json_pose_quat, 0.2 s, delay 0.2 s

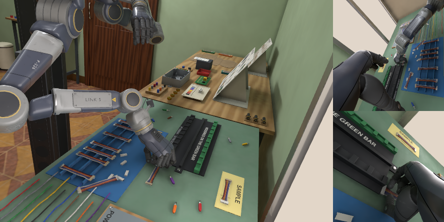R 414 -287 -4, 2 -1 -100, 96 -27 2, 4, tips 12 34 107, 18 59 108, 7 45 63, -10 42 56, -22 41 51. L 251 36 319, 9 -24 -97, -33 91 -26, 96, tips 15 12 123, 21 -106 124, 4 -106 125, -13 -107 122, -28 -104 102. Base. Camera 438 -888 490, -4 90 -44, 99 10 12
{"right": {"position": [0.414, -0.287, -0.004], "rotation": [0.011, 0.797, 0.604, 0.002], "gripper": 0.004, "thumb": [0.012, 0.034, 0.107], "index": [0.018, 0.059, 0.108], "middle": [0.007, 0.045, 0.063], "ring": [-0.010, 0.042, 0.056], "little": [-0.022, 0.041, 0.051]}, "left": {"position": [0.251, 0.036, 0.319], "rotation": [0.023, -0.173, 0.976, -0.127], "gripper": 0.096, "thumb": [0.015, 0.012, 0.123], "index": [0.021, -0.106, 0.124], "middle": [0.004, -0.106, 0.125], "ring": [-0.013, -0.107, 0.122], "little": [-0.028, -0.104, 0.102]}, "base": [0.000, 0.000, 0.000]}

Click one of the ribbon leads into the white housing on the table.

{"right": {"position": [0.417, -0.269, -0.006], "rotation": [0.005, 0.792, 0.611, 0.006], "gripper": 0.000, "thumb": [0.020, 0.054, 0.094], "index": [0.022, 0.041, 0.095], "middle": [0.007, 0.045, 0.064], "ring": [-0.011, 0.042, 0.056], "little": [-0.021, 0.042, 0.051]}, "left": {"position": [0.252, 0.037, 0.319], "rotation": [0.022, -0.173, 0.976, -0.128]}}
